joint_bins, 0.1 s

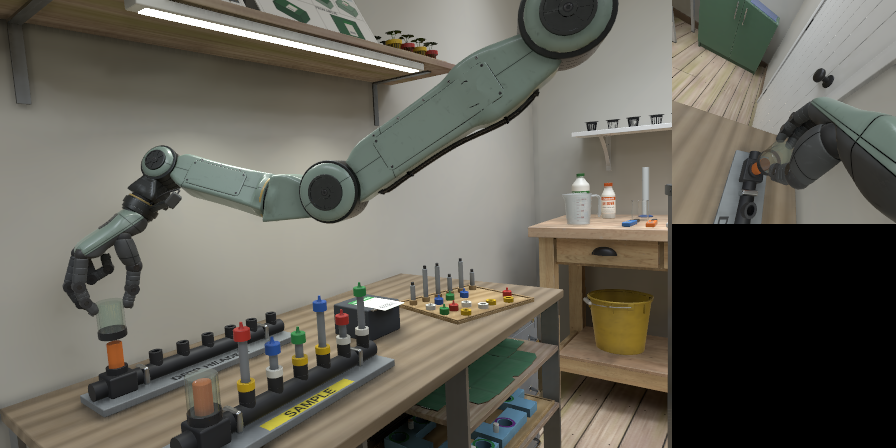R joints -4 53 54 28 -82 -48, 820 155 184, 0 0 -100, 59 81 0, 37, tips 20 27 149, 31 83 150, 8 84 149, -13 52 68. Torso joints 655. Base. Camera 102 762 378, 40 -91 -10, -92 -40 -6

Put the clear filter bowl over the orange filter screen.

129 130 122 130 130 127 50 128 128 128 128 128 128 128 128 128 128 128 128 128 128 128 128
